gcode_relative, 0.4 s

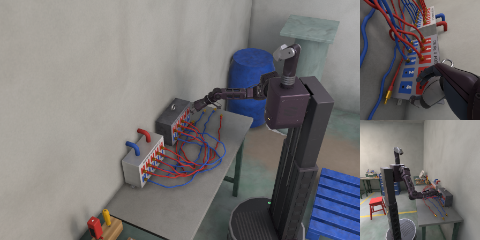R 436 -454 123, 33 -45 -83, 87 48 8, 33, tips 13 17 104, 20 62 105, 5 63 105, -8 34 55, -18 33 50. Base. Camera 683 1366 1508, -6 -78 -62, -99 10 -3

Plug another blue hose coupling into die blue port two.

G91 G1 X-30.1 Y-48.0 Z-14.9 A4.9 B1.1 C-15.3 S33.7
